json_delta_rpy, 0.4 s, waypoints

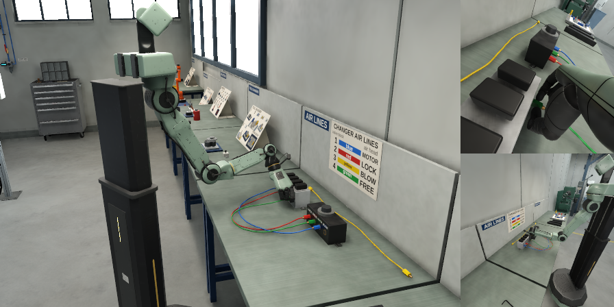R 589 -284 36, 22 -8 -97, -54 -84 -5, 8, tips 22 36 128, 24 73 132, 8 54 75, -14 52 67. Base. Camera -817 -1240 848, 68 66 -32, 69 -73 -3

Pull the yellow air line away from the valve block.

{"arm": {"position": {"x": -1.8, "y": 0.6, "z": 14.4}, "grip": 0.05, "thumb": {"thumb_x": 0.0, "thumb_y": 1.7, "thumb_z": 0.0}, "index": {"index_x": -0.5, "index_y": 2.1, "index_z": -1.0}, "middle": {"middle_x": 0.0, "middle_y": -1.8, "middle_z": 11.1}, "ring": {"ring_x": 0.0, "ring_y": -2.2, "ring_z": 8.9}}, "base": {"forward": 0.3, "left": 0.0, "turn_left": 0.0}}
